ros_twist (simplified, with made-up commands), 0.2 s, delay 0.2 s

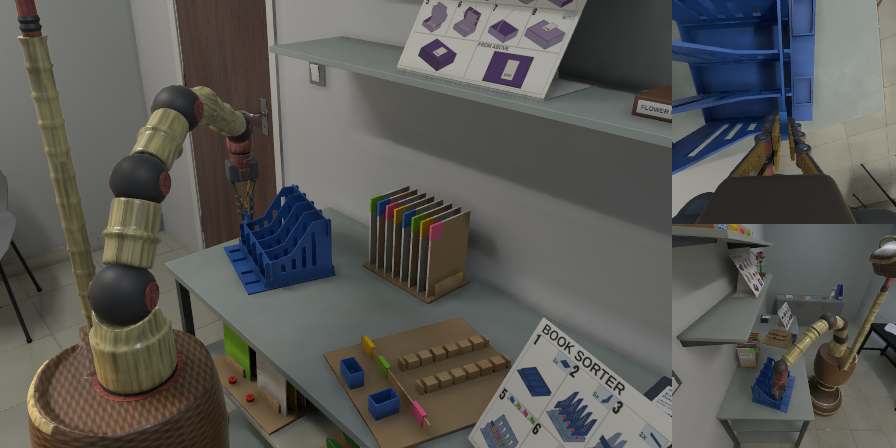R 465 587 129, 0 1 -100, -100 7 0, 9. Base. Camera -27 -1064 917, 40 81 -44, 90 -44 -1

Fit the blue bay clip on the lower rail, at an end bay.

twist: {linear: {x: 0.004, y: 0.000, z: -0.001}, angular: {x: 0.00, y: 0.00, z: 0.00}}
gripper: {position: 0.000}
cmd_vel: {linear: {x: 0.000, y: 0.000}, angular: {z: 0.00}}
